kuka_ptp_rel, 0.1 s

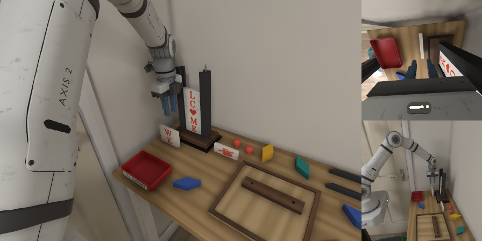R joints -22 39 90 0 51 -63, 612 221 165, 0 0 -100, 99 -10 0, 26. Torso joints 536. Base. Camera 113 -180 526, 68 49 -54, 54 -84 -8

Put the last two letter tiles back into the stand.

PTP_REL {A1 -0.26, A2 1.18, A3 -0.16, A4 0.01, A5 -1.03, A6 0.25}
